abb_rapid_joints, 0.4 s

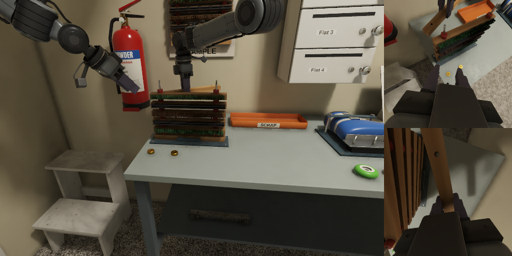R joints 4 1 -43 82 -6 -83 -65, 355 17 186, 5 -1 -100, 91 42 4, 27. L joints -23 61 -78 123 40 -18 13, 114 161 256, 51 -43 -74, -64 -77 0, 41. Torso joints 690. Base. Camera -514 -140 402, 90 14 -41, 14 -99 -3
T_ROB_R: MoveAbsJ [4.3,0.6,-43.4,82.5,-6.2,-83.4,-65.2], vmax, fine, tool0;
T_ROB_R: g_MoveTo 27.5;
T_ROB_L: MoveAbsJ [-22.8,61.4,-78.1,123.2,40.1,-17.8,13.2], vmax, fine, tool0;
T_ROB_L: g_MoveTo 41.0;
Set_torso [690.2];
Set_base [0.0,0.0,0.0];

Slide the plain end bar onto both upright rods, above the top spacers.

T_ROB_R: MoveAbsJ [-3.3,6.6,-49.7,106.1,4.8,-98.6,-47.6], vmax, fine, tool0;
T_ROB_R: g_MoveTo 13.3;
T_ROB_L: MoveAbsJ [-22.8,61.4,-78.2,123.2,40.2,-17.9,13.1], vmax, fine, tool0;
Set_base [0.1,0.0,0.0];
